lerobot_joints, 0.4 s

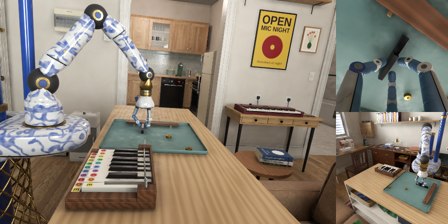R joints -20 30 0 110 0 40 22, 473 142 896, 1 -1 -100, 100 -4 1, 29, tips 0 -22 146, 19 11 147, -20 12 147. Torso joints 529. Base. Camera 431 -933 1209, 14 97 -22, 99 -13 8
{"j1.pos": -19.6, "j2.pos": 29.6, "j3.pos": -0.4, "j4.pos": 110.0, "j5.pos": -0.5, "j6.pos": 40.1, "j7.pos": 21.8, "grip.pos": 20, "thumb_x.pos": 0.0, "thumb_y.pos": -22.1, "thumb_z.pos": 146.4, "index_x.pos": 19.3, "index_y.pos": 10.9, "index_z.pos": 146.6, "middle_x.pos": -19.8, "middle_y.pos": 11.6, "middle_z.pos": 146.8, "t1.pos": 528.5, "forward.pos": 0.0, "left.pos": 0.0, "turn_left.pos": 0.0}

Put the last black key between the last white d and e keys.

{"j1.pos": -19.7, "j2.pos": 29.6, "j3.pos": -0.4, "j4.pos": 110.0, "j5.pos": -0.5, "j6.pos": 40.0, "j7.pos": 21.9, "grip.pos": 13, "thumb_x.pos": 0.0, "thumb_y.pos": -17.1, "thumb_z.pos": 146.4, "index_x.pos": 15.2, "index_y.pos": 8.8, "index_z.pos": 146.5, "middle_x.pos": -14.8, "middle_y.pos": 8.6, "middle_z.pos": 146.8, "t1.pos": 528.5, "forward.pos": 0.0, "left.pos": 0.1, "turn_left.pos": 0.0}
